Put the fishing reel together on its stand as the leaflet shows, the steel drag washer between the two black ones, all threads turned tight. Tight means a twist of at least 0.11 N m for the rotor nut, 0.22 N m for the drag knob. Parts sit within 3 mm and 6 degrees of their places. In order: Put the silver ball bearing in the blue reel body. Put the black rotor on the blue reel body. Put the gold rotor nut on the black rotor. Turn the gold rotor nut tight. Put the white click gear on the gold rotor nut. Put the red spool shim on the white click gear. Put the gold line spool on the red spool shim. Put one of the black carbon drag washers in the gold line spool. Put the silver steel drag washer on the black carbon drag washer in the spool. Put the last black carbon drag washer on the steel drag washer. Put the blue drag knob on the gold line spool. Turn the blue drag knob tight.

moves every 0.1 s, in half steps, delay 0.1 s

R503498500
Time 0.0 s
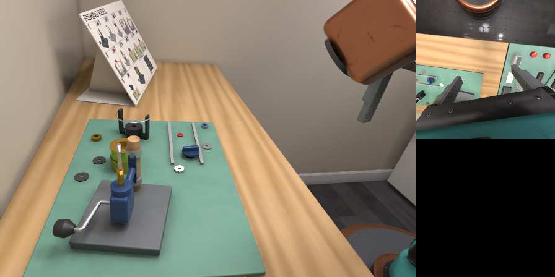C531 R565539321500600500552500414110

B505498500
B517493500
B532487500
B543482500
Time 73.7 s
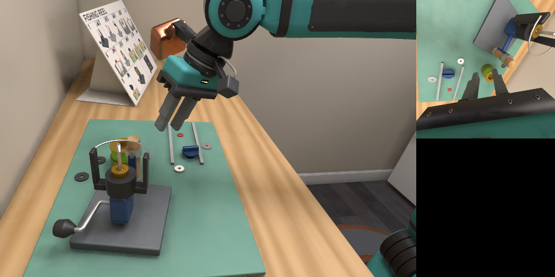C531 R487567363461592498437471428029

R521540543521458516500
R518544537524460516500
R517548533524460516500
R514552525526460515500
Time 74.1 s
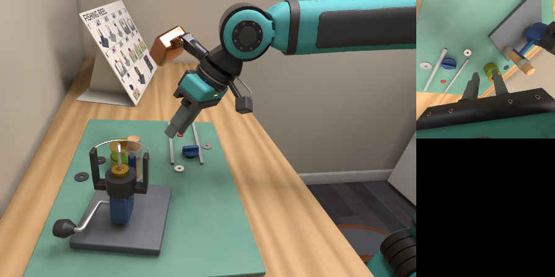C531 R490575370453588499462478410029

R513556521526460515500
R509560516526460515500
R509560511526462515500
R505556506524466513500
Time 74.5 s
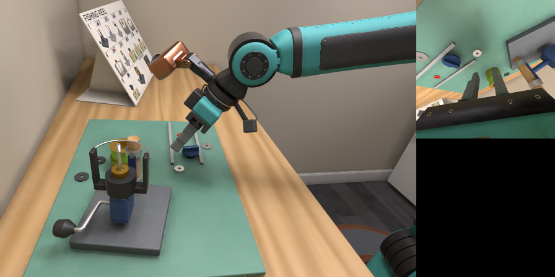C531 R491584373447585500482489402029

R504548502522474510500
R503532500515482505500
R504516499508492503500
hold
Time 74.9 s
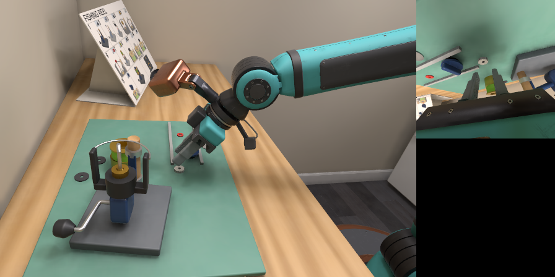C531 R491592374442582501497500400029

hold
hold
hold
R500510500
R500524500
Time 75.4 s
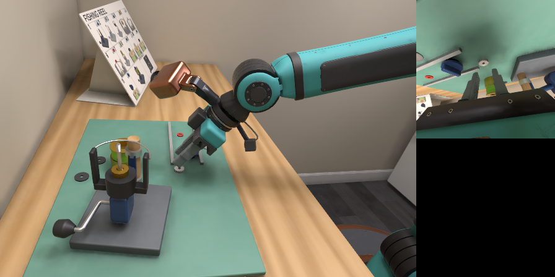C531 R491592374442581502498500400029

R501534502
R503532500
R503520500
hold
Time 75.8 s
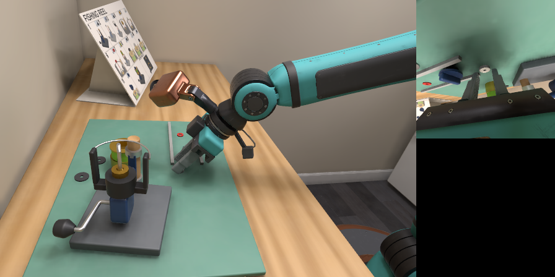C531 R491598374442581502498500400029

hold
hold
R503496500500500500497
hold
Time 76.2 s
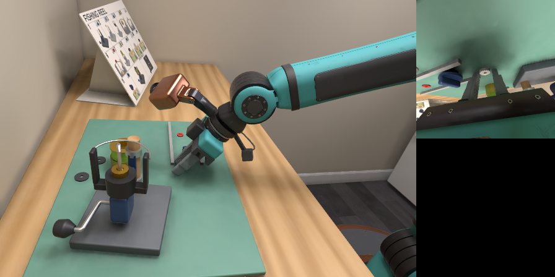C531 R491599374442581502498500400026

R503496500500500500497
hold
R503496497500500500497
hold
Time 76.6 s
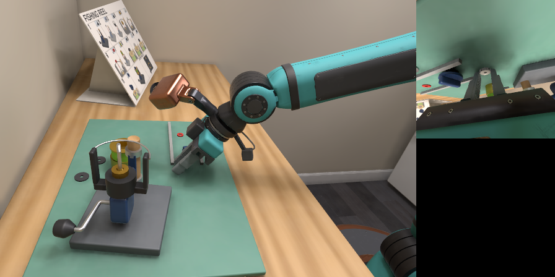C531 R491599374442581502498500400021

R502498499500500500497
R503498500
hold
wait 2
R502482499
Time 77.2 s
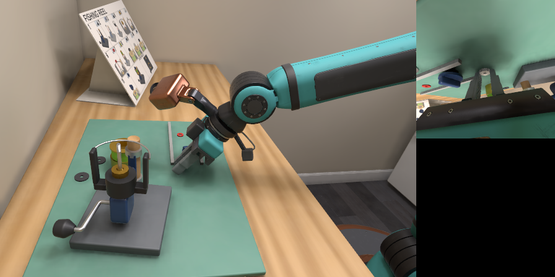C531 R491599374442581502497500400020

R502462499
R502432499
R503408500
R502390496
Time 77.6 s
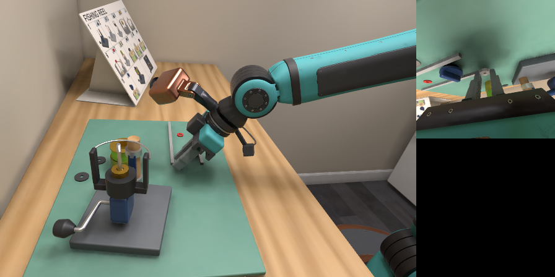C531 R491594374442581502497500400020

R498384491500498500500
R492384475500496500500
R485388460500494500500
R474400436500490500500
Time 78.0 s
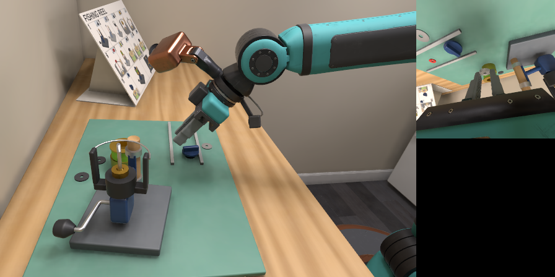C531 R490576373442581501498500400020

R465412416501488502500
R457428397500484503500
R452440388498484501500
R450446383498482501500
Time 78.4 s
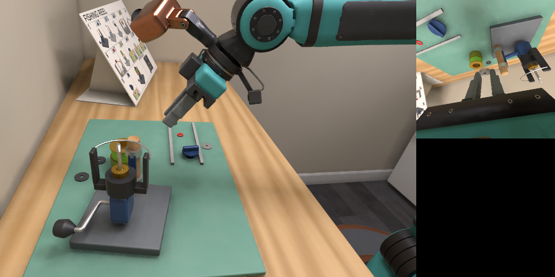C531 R485561361442581498504501400020

R448450381500482500500
R451450381500482500500
R455454389498484501500
R466474414498486501500
